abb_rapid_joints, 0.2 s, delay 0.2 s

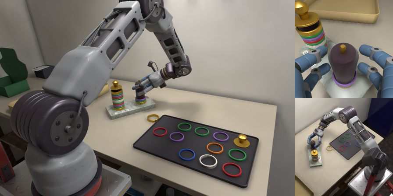R joints 5 55 87 57 78 -52, 864 161 105, -21 84 -50, 97 24 -1, 55, tips 18 -36 147, 18 35 146, -18 34 147, -18 -34 147. Torso joints 406. Base. Camera 60 -411 524, 75 49 -44, 52 -85 -7
MoveAbsJ [4.6,54.7,86.6,57.4,77.7,-52.0], vmax, fine, tool0;
g_MoveTo 54.6;
Set_thumb [18.4,-35.7,146.7];
Set_index [18.4,34.9,146.3];
Set_middle [-18.4,34.1,146.5];
Set_ring [-18.4,-34.2,146.6];
Set_torso [405.8];
Set_base [0.0,0.0,0.0];

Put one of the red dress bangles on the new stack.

MoveAbsJ [6.6,45.8,89.5,54.4,81.3,-47.8], vmax, fine, tool0;
Set_thumb [18.4,-35.1,146.6];
Set_index [18.4,35.8,146.3];
Set_middle [-18.4,34.9,146.5];
Set_ring [-18.4,-35.0,146.6];
Set_base [0.0,-0.1,0.0];
